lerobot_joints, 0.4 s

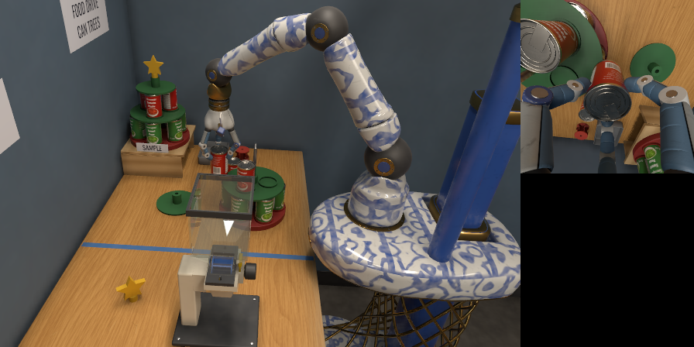R joints 23 29 -3 95 2 55 -6, 497 -205 206, 0 0 -100, 94 -35 0, 47, tips 0 -31 146, 27 16 146, -27 16 146. Torso joints 574. Base. Camera 375 856 797, -1 -85 -53, -100 -2 5
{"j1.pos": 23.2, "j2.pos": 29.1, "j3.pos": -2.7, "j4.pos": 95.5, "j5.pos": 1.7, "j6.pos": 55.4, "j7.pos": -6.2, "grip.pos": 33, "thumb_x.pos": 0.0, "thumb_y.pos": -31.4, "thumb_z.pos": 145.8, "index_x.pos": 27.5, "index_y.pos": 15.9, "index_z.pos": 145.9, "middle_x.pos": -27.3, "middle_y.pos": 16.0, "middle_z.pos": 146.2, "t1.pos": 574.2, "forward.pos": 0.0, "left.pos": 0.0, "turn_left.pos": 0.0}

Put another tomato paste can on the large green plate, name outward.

{"j1.pos": 29.4, "j2.pos": 24.9, "j3.pos": -4.8, "j4.pos": 102.2, "j5.pos": 2.4, "j6.pos": 52.7, "j7.pos": -11.6, "grip.pos": 23, "thumb_x.pos": 0.0, "thumb_y.pos": -18.7, "thumb_z.pos": 141.4, "index_x.pos": 12.5, "index_y.pos": 6.9, "index_z.pos": 139.9, "middle_x.pos": -11.3, "middle_y.pos": 5.0, "middle_z.pos": 139.2, "t1.pos": 574.3, "forward.pos": 0.1, "left.pos": -0.1, "turn_left.pos": 0.0}
